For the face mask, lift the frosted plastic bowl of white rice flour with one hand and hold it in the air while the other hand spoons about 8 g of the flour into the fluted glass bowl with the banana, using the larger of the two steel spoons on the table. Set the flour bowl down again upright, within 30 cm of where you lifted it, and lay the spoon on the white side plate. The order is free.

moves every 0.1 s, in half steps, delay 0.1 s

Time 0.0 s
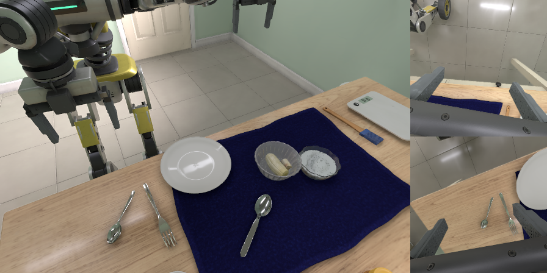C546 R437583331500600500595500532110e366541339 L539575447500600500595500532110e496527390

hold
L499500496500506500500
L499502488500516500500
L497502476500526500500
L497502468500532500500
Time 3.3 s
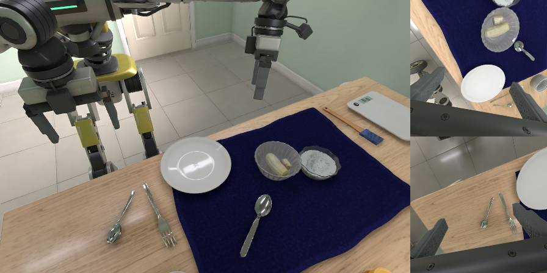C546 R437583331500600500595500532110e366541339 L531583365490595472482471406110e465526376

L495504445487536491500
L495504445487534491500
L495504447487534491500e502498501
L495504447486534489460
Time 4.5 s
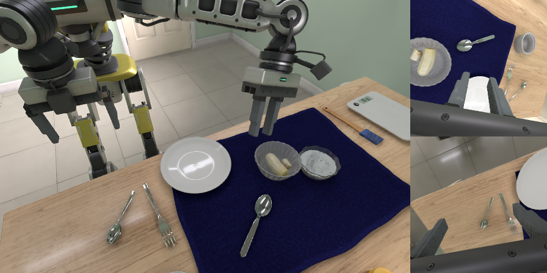C546 R437583331500600500595500532110e366541339 L527586329484588455415464460031e467530375

L495504447485532485500
L495504445483532484500
L495504445483532484500
L495504447485530484500
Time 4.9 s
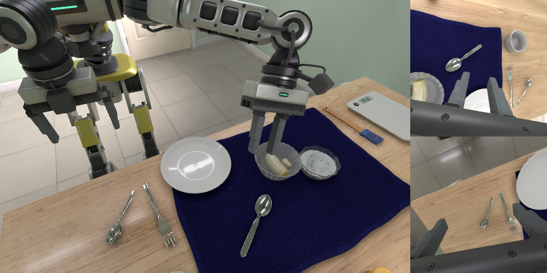C546 R437583331500600500595500532110e366541339 L526587317482584449405472487031e470533375

L496504449485530484500
L494502452484530482500
L495502456484530482500
L496502457484530482500
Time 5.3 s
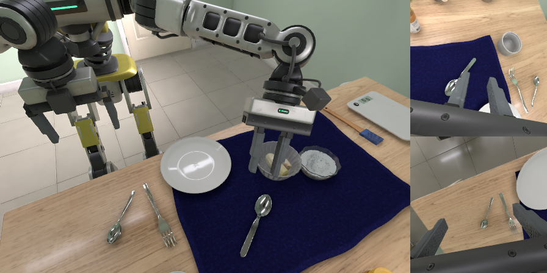C546 R437583331500600500595500532110e366541339 L525588305480580444402487515031e476538377

L498502465482528482500
L498502471482528480500
L496500478484526482500
L497500484487520485500
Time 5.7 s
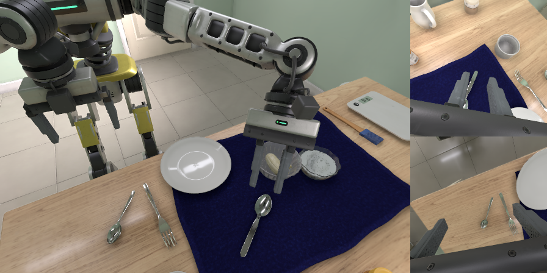C546 R437583331500600500595500532110e366541339 L524588298478576438407504537031e480541378

L500500492493512490500
L501500496497506497500
hold
hold
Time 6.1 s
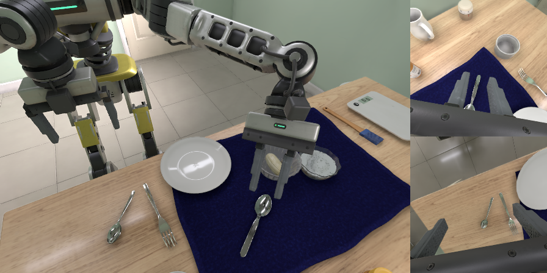C546 R437583331500600500595500532110e366541339 L524588297478574437410509542031e481541378

hold
R500504500 L498504501
R500516500e500514500 L500514500e496512501
R500530500e500530500 L500530500e498528501
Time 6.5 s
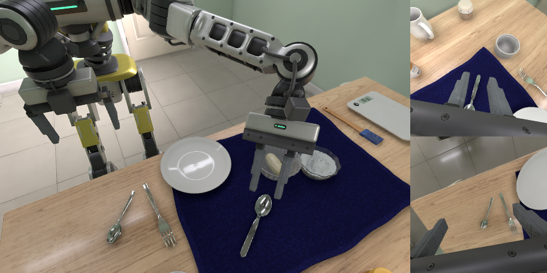C546 R437584331500600500595500532110e366541339 L524589297478574437410509542031e481542378

R500542500e500540500 L500542500e500538500
R500550500e500546500 L500552500e500546500
R500546500e500544500 L500546500e500544500
R500542500e500542500 L500542500e500542500
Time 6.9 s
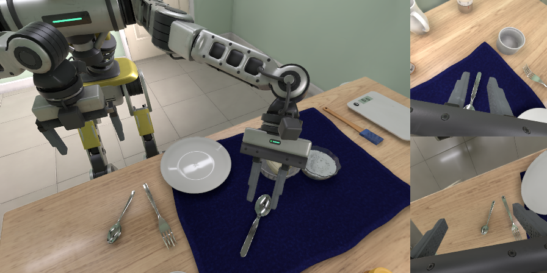C546 R437594331500600500595500532110e366549338 L524599297478574437410509542031e481550378

R500542500e500544500 L500542500e500544500
R500538500e500540500 L500540500e500540500
R500536500e500536500 L500536500e500536500
R500536500e500536500 L500536500e500538500
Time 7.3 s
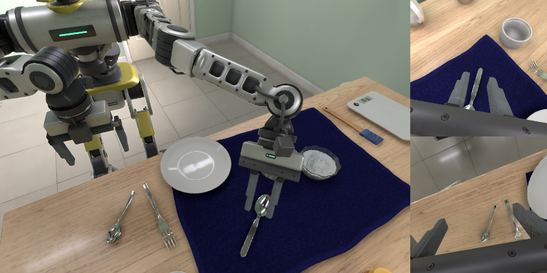C546 R437603331500600500595500532110e366559338 L524608297478574437410509542031e481559378

R500538500e500536500 L500538500e500536500
R500534500e500534500 L500534500e500534500
R500532500e500534500 L500530500e498534501
R500524500e500530500 L500526500e500532500
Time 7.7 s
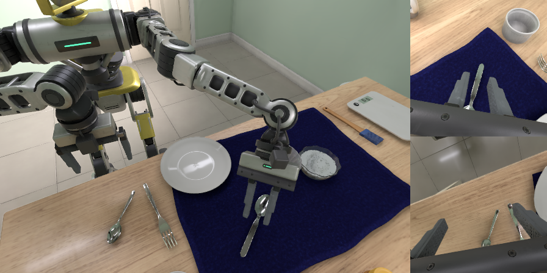C546 R437612331500600500595500532110e366568338 L524616297478574437410509542031e481569378

R500514500e501518502 L500514500e498518501
Re498508501
R500500500
hold
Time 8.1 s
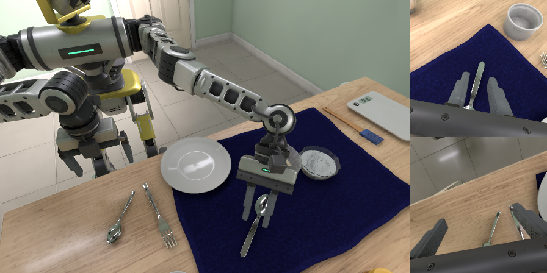C546 R437613331500600500595500532110e366571339 L524618297478574437410509542031e481571378

hold
L500506500
L500510500
L501518498500498500500
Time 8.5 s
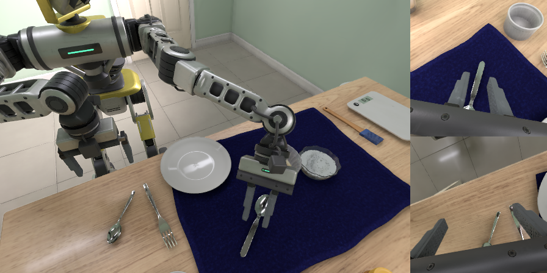C546 R437613331500600500595500532110e366571339 L524619297478574437410509542031e481572378

L501526498499498502500
L499532498499498502500
L501534498499496502500
L501532496
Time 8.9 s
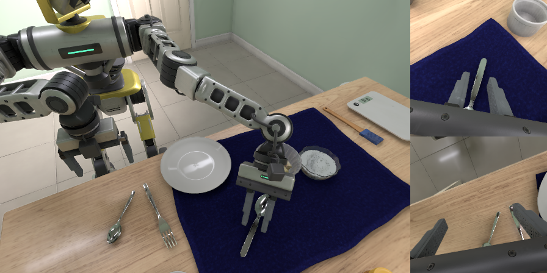C546 R437613331500600500595500532110e366571339 L524625296478573436409508540031e482575378

L501528498498498501500
L502520499498498501500
L498512501
L500506500
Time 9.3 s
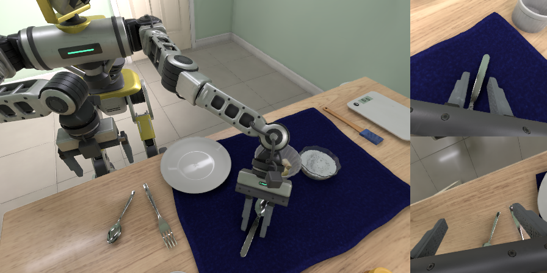C546 R437613331500600500595500532110e366571339 L524630296478573435408507539031e482577378

hold
hold
L500502500500500500497
hold
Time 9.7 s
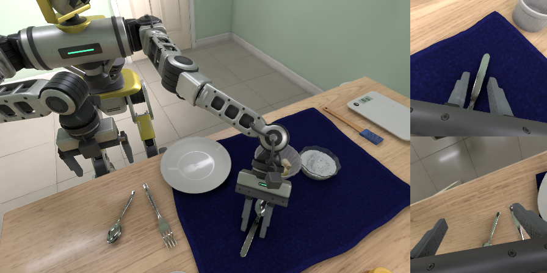C546 R437613331500600500595500532110e366571339 L524630296478573435408507539029e482578378

L500502500500500500497
hold
L500500500500500500497
hold
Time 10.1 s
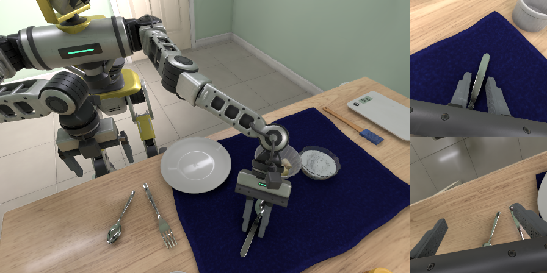C546 R437613331500600500595500532110e366571339 L524630296478573435408507539023e482578378

L500500500500500500497
hold
L502500499500500500497
hold
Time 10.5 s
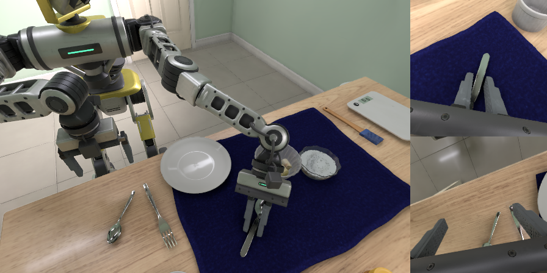C546 R437613331500600500595500532110e366571339 L524630296478573435408507539017e483578379

L500502500500500500497
hold
L499500498500500500497
hold
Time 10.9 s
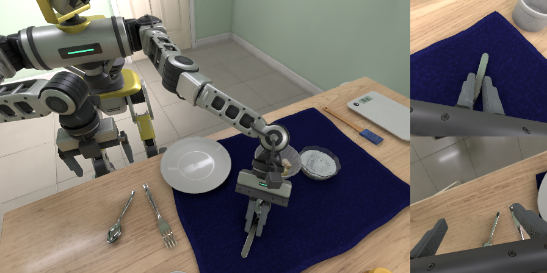C546 R437613331500600500595500532110e366571339 L524630296478573435408507539012e483578379

L500502500500500500497
hold
hold
hold
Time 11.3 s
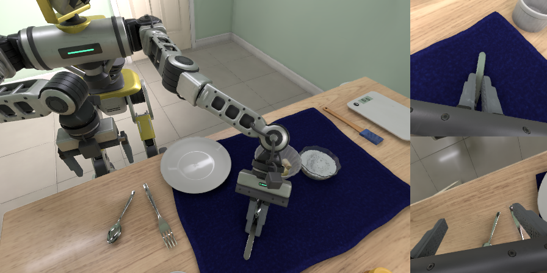C546 R437613331500600500595500532110e366571339 L524630296478573435408507539011e483578379

L500492500
L500482500
L500466500
L500452500
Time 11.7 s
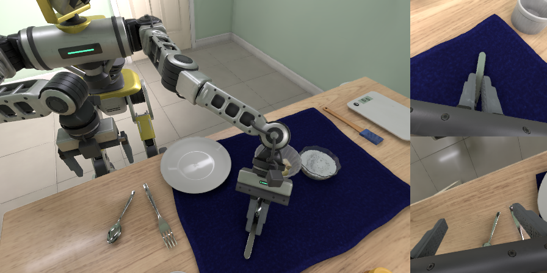C546 R437613331500600500595500532110e366571339 L524628296478573435408507539011e482577378

R502498499 L499444502
R504498501502504499500 L493446506498502501500
R511494501506510498500 L484456515497504503500
R518490503510518497500 L474468524493506504500
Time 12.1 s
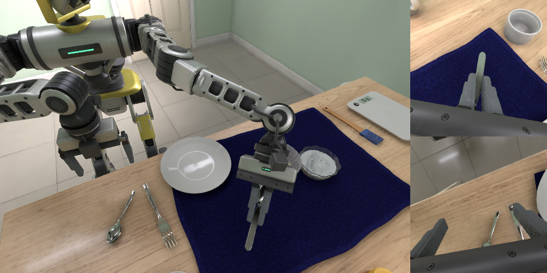C546 R437613331500600501595499530110e366571339 L523616297477572434408507540011e480570378

R524486505513524496500 L462482534491508505500
R530484504515528496460 L454490542490510507500
R533484505517530495460 L453492545490512507500
R533482505517532495460 L453492545490512507500
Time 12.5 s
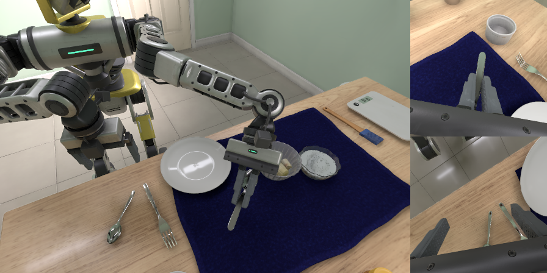C546 R443610332504599511599494511089e371571340 L515612305470566431411506545011e469564375

R534482503517532495462 L453494545490512507500
R534482503517532495500 L453494547488512508500
R534482503517532495500 L454492549488512508500e473480501
R534482503517530495500 L453492547490512507500e486462508
